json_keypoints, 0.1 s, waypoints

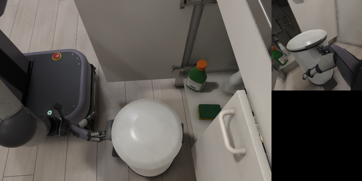R 310 -240 324, 76 51 -41, 56 -83 1, 81, tips 13 -10 103, 18 89 104, 3 90 105, -11 90 102. Camera 484 -493 1081, -4 45 -89, 100 -6 -8
{"arm": {"points": [219.1, -300.8, 372.9, 282.2, -198.1, 323.9, 338.3, -281.6, 324.4], "thumb": [12.5, -10.4, 103.3], "index": [17.7, 89.0, 104.3], "middle": [3.3, 89.7, 105.3], "ring": [-10.5, 89.9, 102.2]}}

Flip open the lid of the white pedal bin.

{"arm": {"points": [226.1, -300.1, 418.1, 289.1, -197.5, 368.7, 345.0, -281.1, 369.0], "thumb": [12.5, -10.3, 103.3], "index": [17.8, 89.0, 104.3], "ring": [-10.6, 89.9, 102.2]}}
